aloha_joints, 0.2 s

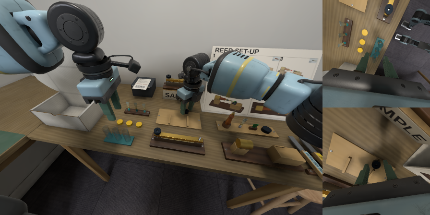R joints 132 9 -94 63 -83 89 9, 630 -45 34, 0 0 -100, 70 -71 0, 40. L joints 152 46 -95 113 112 -95 -15, 459 196 148, -1 -1 -100, -99 -12 1, 40. Torso joints 253. Base. Camera 243 13 380, 74 12 -67, 16 -99 0
[2.649, 0.802, -1.653, 1.979, 1.959, -1.658, -0.266, 0.37, 2.306, 0.157, -1.646, 1.093, -1.456, 1.561, 0.157, 0.37, 0.253, 0.000, 0.000, 0.000]

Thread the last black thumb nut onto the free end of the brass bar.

[2.649, 0.802, -1.653, 1.979, 1.959, -1.658, -0.266, 0.37, 2.293, 0.159, -1.651, 1.098, -1.464, 1.547, 0.159, 0.36, 0.253, 0.000, 0.000, 0.000]
